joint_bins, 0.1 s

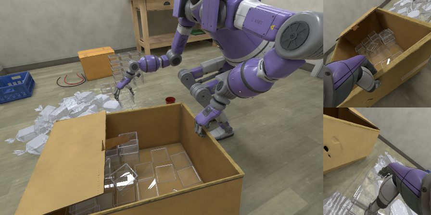R joints 56 16 -8 87 24 -57 -10, 617 -201 274, -2 2 -100, 97 26 -1, 96, tips 15 -12 123, 21 106 123, 4 106 124, -13 106 122. L joints 46 91 -79 136 -23 -49 108, 266 307 320, -19 -1 -98, -98 -4 19, 11, tips 14 -42 122, 18 -68 126, 3 -68 127, -13 -66 123. Torso joints 8. Camera 561 787 841, -16 -80 -58, -97 23 -5

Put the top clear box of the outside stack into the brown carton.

129 124 125 141 120 115 136 234 128 128 128 128 128 128 128 128 128 128 128 128 128 128 128 128 128 128 128 0 128 128 128 128 128 128 128 128 128 128 128 128 128
